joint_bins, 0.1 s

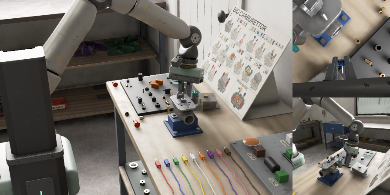R joints 60 40 -22 89 5 66 140, 146 -515 889, -19 17 -97, 66 75 0, 13. Torso joints 462. Camera -1285 -23 1649, 87 -22 -44, -26 -96 -3

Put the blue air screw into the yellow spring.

127 127 132 128 123 127 122 22 128
